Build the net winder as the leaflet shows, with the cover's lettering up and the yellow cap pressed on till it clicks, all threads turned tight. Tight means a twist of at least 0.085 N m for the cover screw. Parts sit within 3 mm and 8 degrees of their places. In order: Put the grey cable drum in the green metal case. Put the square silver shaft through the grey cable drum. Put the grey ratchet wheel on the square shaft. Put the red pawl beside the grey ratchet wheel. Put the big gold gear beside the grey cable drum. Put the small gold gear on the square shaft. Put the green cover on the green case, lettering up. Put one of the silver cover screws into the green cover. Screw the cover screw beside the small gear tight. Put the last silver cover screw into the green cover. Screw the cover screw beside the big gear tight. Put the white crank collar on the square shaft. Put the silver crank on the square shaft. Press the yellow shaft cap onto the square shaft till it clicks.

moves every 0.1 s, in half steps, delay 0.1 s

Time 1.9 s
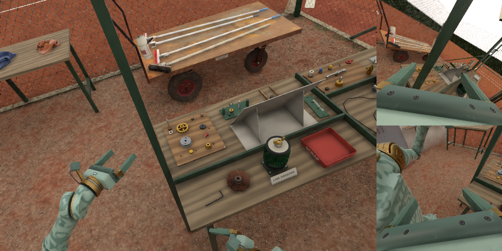C547 R484685297423555533533490594110e575709279 L417664376547510588586472457110e351713302

hold
R499492498e515478492 L499492498
R499478498e534442477 L499476496e508490507
R499462496e542418464 L499460496e514480508
R501456496e536414461 L501454496e511470505
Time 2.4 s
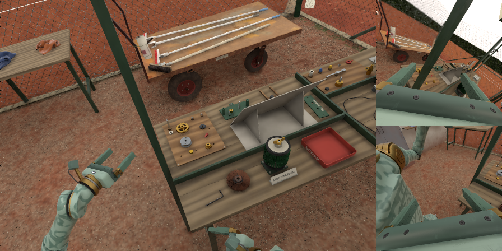C547 R484682297423555533533490594110e578703277 L417661376547510588586472457110e351711302

R501462498e529426465 L500462500e508470502
R501478502e522448475 L499480502e506482502
Re515472486 L501494504e504496501
L501500502
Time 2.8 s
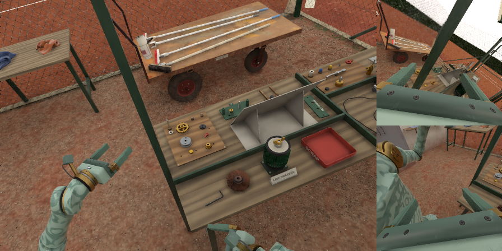C547 R484676297423555533533490594110e584687270 L417655376547510588586472457110e353706303

hold
hold
hold
B500502500
B500507499
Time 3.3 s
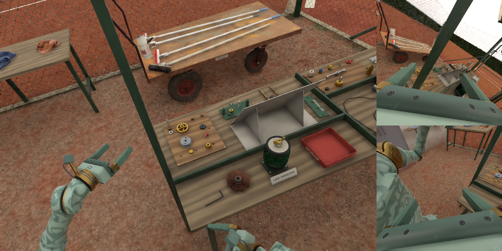C547 R484676297423554533533491594110e585686269 L417654376547510588586472457110e353706304

B500515498
B499523498
B499531497
B499537496
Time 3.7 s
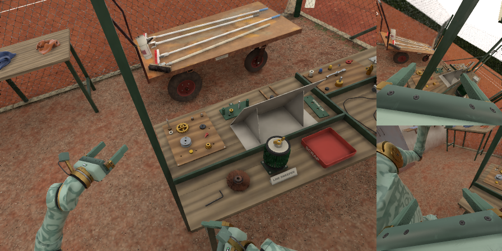C547 R478676299423554533534491594110e580686271 L411654379548510587586472457110e349706306

B499543495
B499547495
B499550494
B498551494
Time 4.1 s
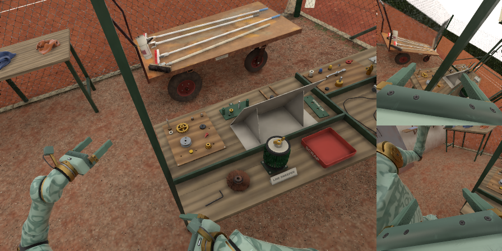C547 R459676307424554534535491593110e559686277 L394654388549510587585472455110e329706317

B498551494
B499549495
B499546495
B499542496
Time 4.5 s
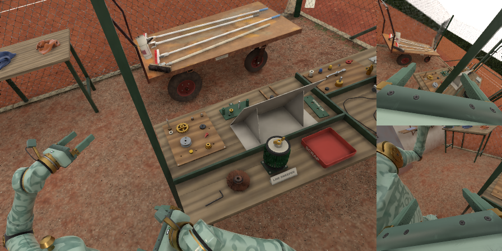C547 R442676314424555536537491593110e545686282 L378654395550510586584472454110e315706324

B499537496
B499530497
B499522497
B500514498
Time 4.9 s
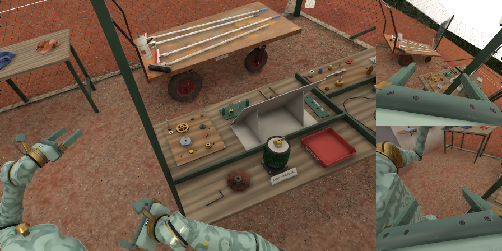C547 R429676320425555536537491592110e531686287 L366655402551510585584472453110e301706332

B500506499
B500502500
B500503498
B500505496
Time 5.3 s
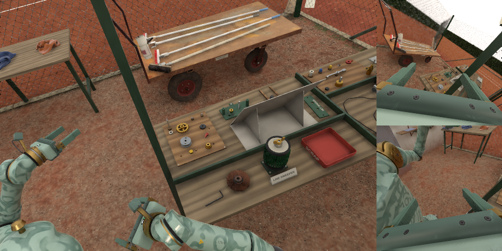C547 R428676321425554537538491592110e527686288 L365654403552510585583472453110e298706334

B500508494
B500510493
B501512491
B501514489
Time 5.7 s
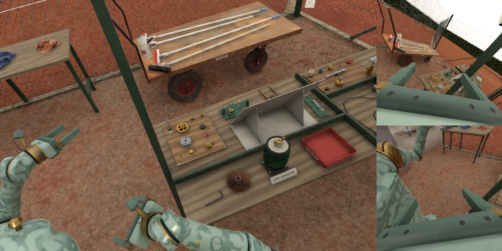C547 R425676322425554538540491591110e524686287 L364654406553510584582472451110e296706338

B501516487
B500518486
B501520485
B501523483
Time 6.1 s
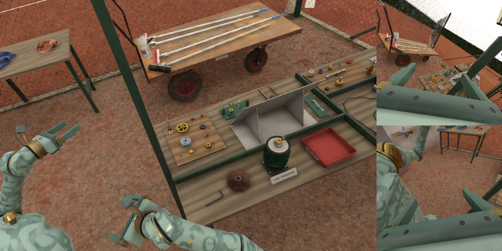C547 R421676325427554541544491590110e519686286 L364654411557510582580472448110e293706346

B501525481
B501527479
B501528478
B501530477
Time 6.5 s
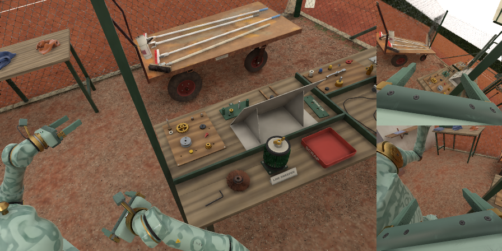C547 R416676329430555546549491587110e511686284 L364654418562510578577472443110e289706358

B502532475
B502534473
B502536472
B502538471
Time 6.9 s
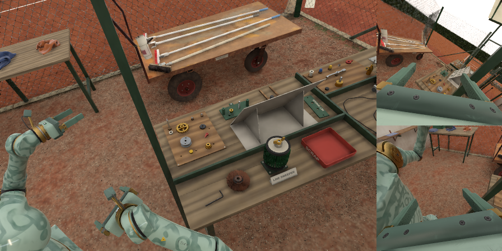C547 R410676334433555550555491583110e503686283 L364655427567510574573472438110e286706370

B502540470
B502541468
B502543467
B503544466
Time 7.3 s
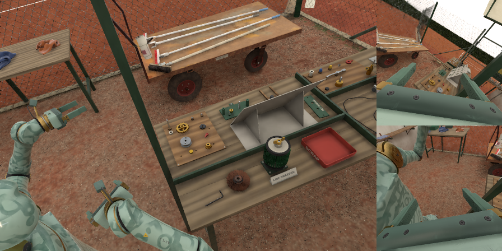C547 R402676342438555556562491578110e491686282 L365654438573510567567472431110e282706388

B503546465
B503547464
B503549463
B503550461
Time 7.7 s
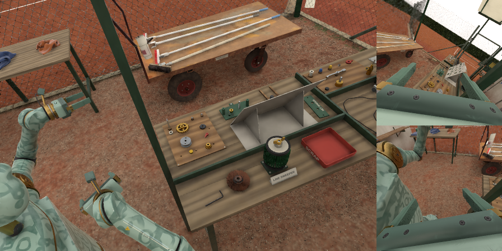C547 R394676353445554563571491570110e473686283 L369654453581510558558472424110e280706416

B503551460
B503552460
B503554459
B504555458
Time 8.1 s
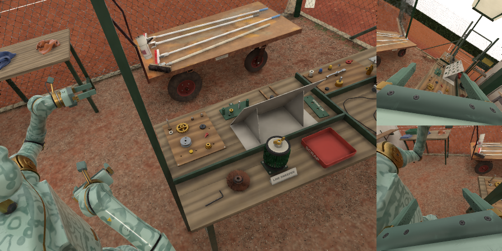C547 R387676364453554569579491561110e457686286 L374654467587510548549472417110e281706441

B504556457
B504556457
B504557456
B504558455
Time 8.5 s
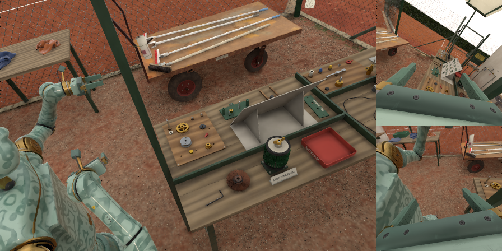C547 R381676376461555574585491552110e444686290 L380654480592510538539472412110e284706461

B504559455
B504559455
B504559454
B504560453
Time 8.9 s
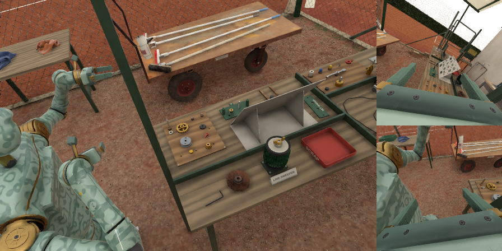C547 R377676391471555579591491540110e428686297 L389654494596510525527472408110e291706488

B504561453
B504561453
B504561453
B504561453
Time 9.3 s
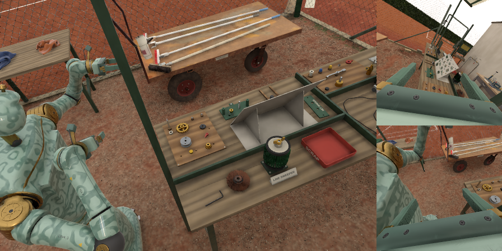C547 R374676409484555582596491525110e407686310 L402654509599510510512472405110e306706521

B504561453
B504560453
B504561454
B505561454
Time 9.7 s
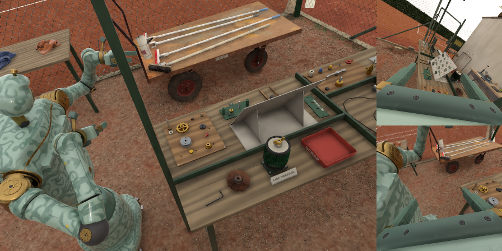C547 R373676425496554584599491511110e393686322 L415654520599510496499472404110e322706545

B505560453
B504560453
B504560454
B504559455
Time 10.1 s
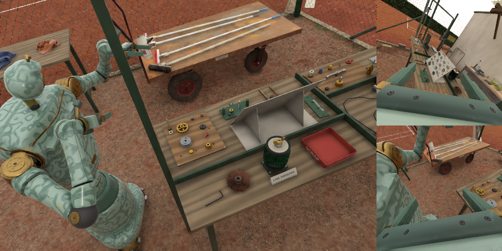C547 R375676439506554584600491499110e383686333 L428654528598510484487472405110e337706562

B504558455
B504558456
B504557456
B503556457
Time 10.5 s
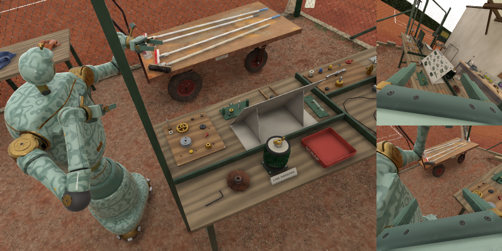C547 R379676454517554582599491486110e373686348 L443654535595510471475472407110e357706581

B503555457
B503554458
B504553459
B504552460
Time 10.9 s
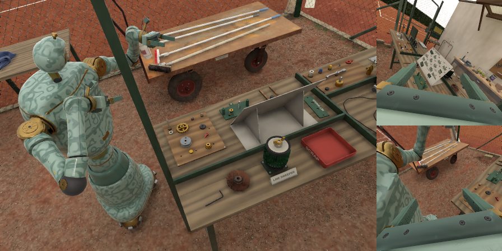C547 R384676468527555579596491474110e365686363 L458654540591510459463472411110e379706596

B503551461
B503550462
B503548463
B503547464
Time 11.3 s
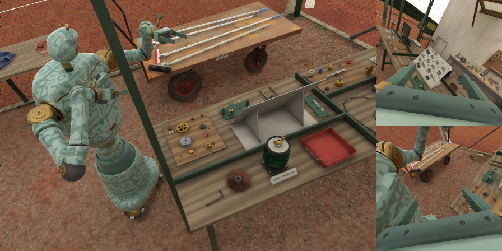C547 R392676481537555575592490462110e358686381 L474654543585510448452472417110e406706611

B502546465
B502544466
B502542467
B503541469
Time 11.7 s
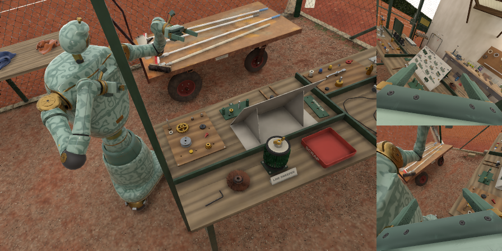C547 R398676491545555571587491452110e355686395 L487654544579510440444472422110e425706618

B503539470
B502537471
B501536472
B501534474
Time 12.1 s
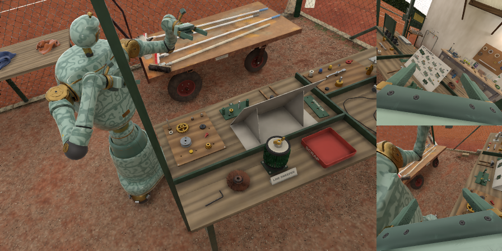C547 R404676497550555567584491446110e354686404 L497655544574510434438472427110e439706622

B502532476
B502530477
B501528478
B501526480
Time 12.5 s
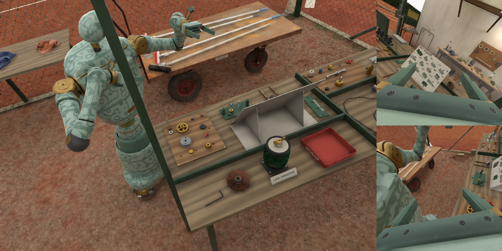C547 R411676504555555563579491439110e353686416 L507655542569510428433472432110e457706625

B501524482
B501522483
B501520485
B501518486
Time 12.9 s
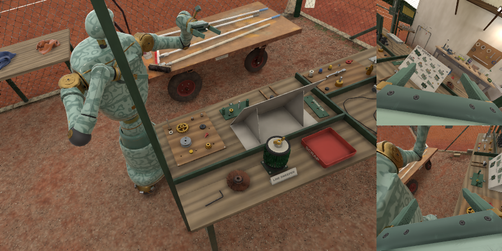C547 R415676508558555560576491435110e353686423 L513655542565510425429472435110e468706627

B501515488
B500513489
B500511491
B500510493
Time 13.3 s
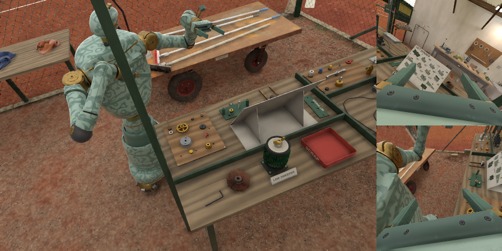C547 R418676510560555559574491433110e353686426 L516655541563510423427472437110e473706627

B500507495
B500505497
B500502498
B501502499
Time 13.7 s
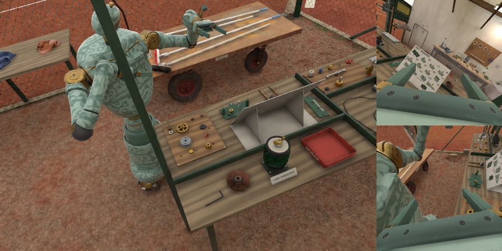C547 R419676511561555558573491432110e353686429 L518655541561510422426472439110e477706628

B501505498
B502512495
B503518492
B504525490
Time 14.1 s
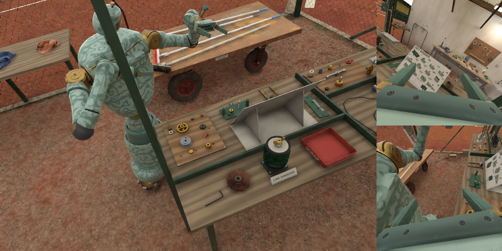C547 R422676513562554557572490431110e355686432 L521654541560510421426472439110e482706629

B505530488
B506536485
B507540482
B508545481
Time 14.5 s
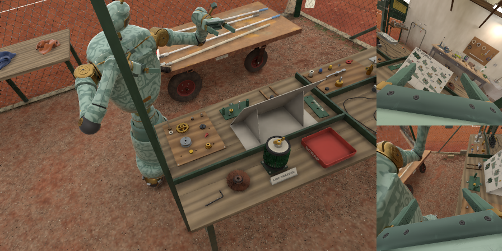C547 R433676518564554554569491428110e362686440 L533654542557510418423472443110e497706632

B509549479
B510553478
B511556476
B511559475
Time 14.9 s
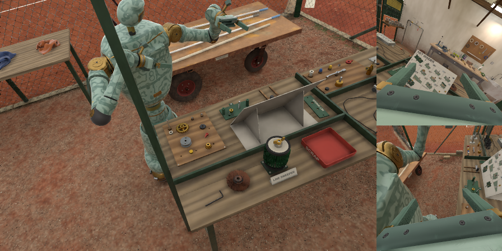C547 R449676526567554550564491424110e374686453 L551654543552510415419472448110e521706635

B511560475
B511561475
B511562474
B512562473
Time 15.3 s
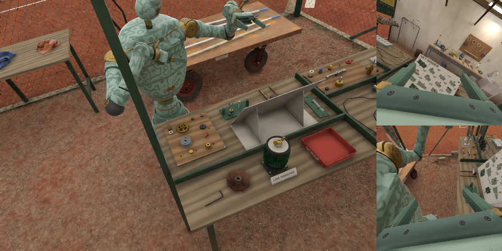C547 R466676533571554545559491420110e385686463 L569654544546510412416472453110e542706637

B512561474
B511559475
B510557476
B510555477
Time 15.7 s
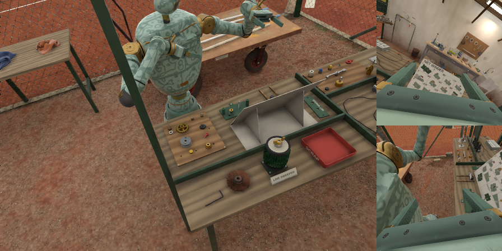C547 R489676540574555539552491415110e403686479 L592655541538510408412472461110e576706636

B509552478
B509548480
B508543482
B507538484
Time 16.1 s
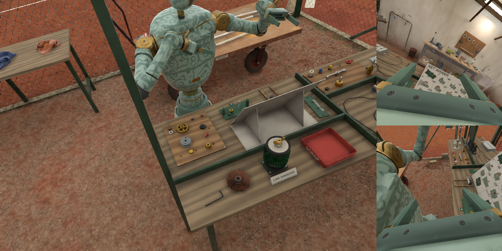C547 R506676544576555535547491412110e416686488 L609655539532510406410472466110e598706635

B505533486
B504528489
B504522491
B503515493
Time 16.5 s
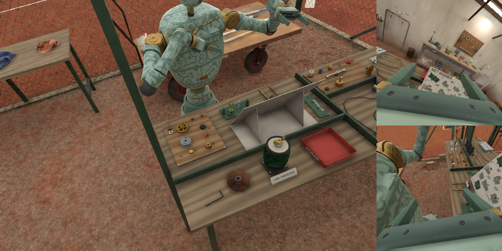C547 R515676546577555532543491410110e424686493 L618655538529510405409472469110e611706633

B502509496
hold
hold
hold
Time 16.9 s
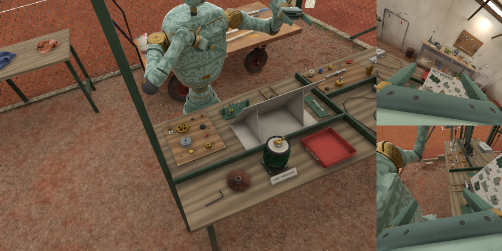C547 R517676546578555531543491410110e426686494 L620655537528510405409472470110e614706633

hold
hold
hold
E488507
E462521
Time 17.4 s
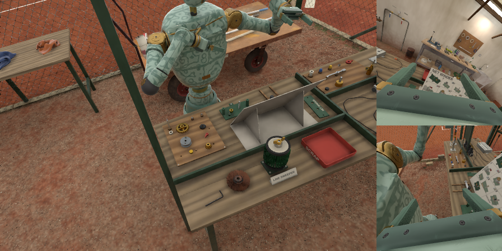C547 R517676546578555531543491410110e426686494 L620654537528510405409472470110e614706633

E428539
E399555
E385563
E390561
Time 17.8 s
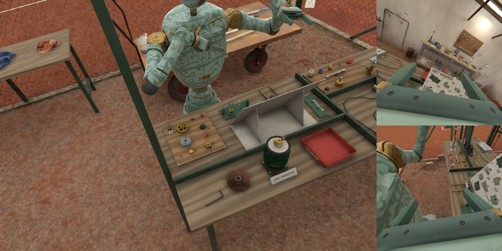C547 R517676546578555531543491410110e426686494 L620654537528510405409472470110e614706633

E414548
E448529
hold
hold
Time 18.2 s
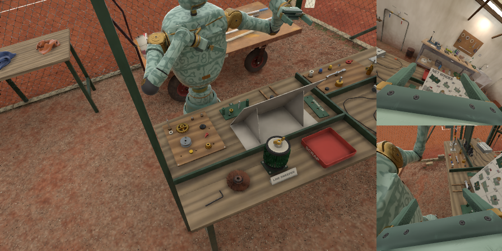C547 R517676546578555531543491410110e426686494 L620654537528510405409472470110e614706633

hold
hold
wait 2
R491504485 L504516495502500501500
R481510468499502502500 L509536489504500500494
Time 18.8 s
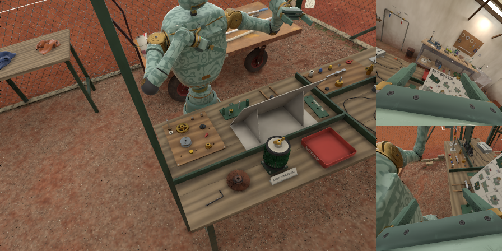C547 R516676545578555531543491410110e424687494 L620656536528511405409472470110e613706633

R468524443500502506500 L514562478508502501500
R457536426499502508495 L519584469513504501496
R451546416499504508500 L526598463519504501500
R451552414499504508495 L529602462523504501495
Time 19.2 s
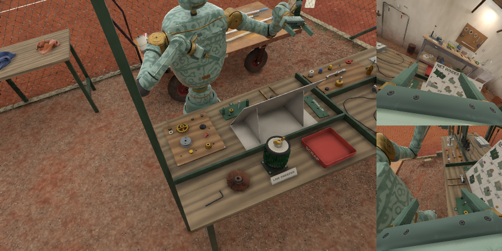C547 R509682532576558530542492410105e413690497 L624670531526518405408474470100e610711633

R451554414499504508500 L531600463528506501500
R451554414499504508494 L533600462530508502496
R452554417499504508500 L533596462533508503500
R452556417499504508495 L531594463536506502496
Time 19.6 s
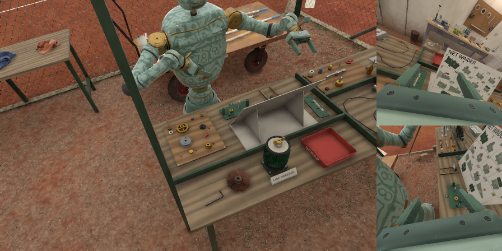C547 R498693514574562528540494408094e396693505 L630692522522537410407479469091e611711633

R452558417499504508500 L530586465536508502500
R452558417499504508495 L527582468536508502496
R452556417499504508500 L526576470536508502500
R452558417499504508495 L525570471539508501497
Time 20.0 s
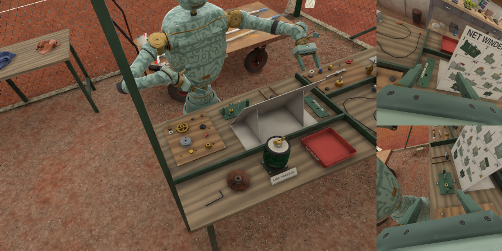C547 R488706497571566526538496407084e387693510 L636710515516560421406486470083e616703627

R452558417498504510500 L522566474539508501500
R454560418498504510500 L518562477536508502497
R454558418499504508500 L516560478536508502500
R454560418499504508500 L515558480536508502497
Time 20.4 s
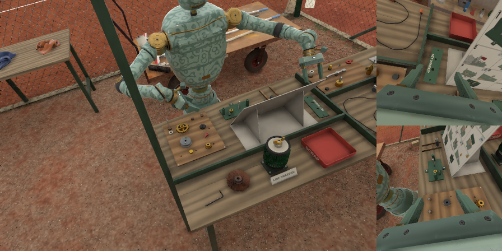C547 R476720477567571524535498406079e386693511 L641727508510581442404494474077e618700608

R454562418499504508500 L512556481536508502500
R455562420499504508497 L511554483534506501500
R459562427499504508500 L508548486530506500500
R462558434499504508500 L504544491522504499500
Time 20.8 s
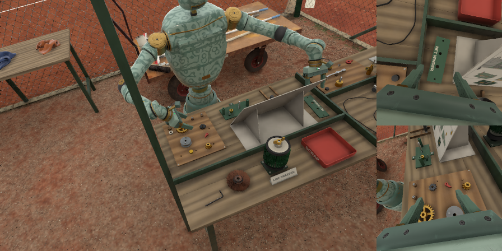C547 R466734460563574522533500406079e391695508 L644738505507593464402499478074e615697592

R474544452498502506500 L502542496513502499500
R486528472498502504500 L503538499504500500497
R495514487 L502528501500500500497
L499518502
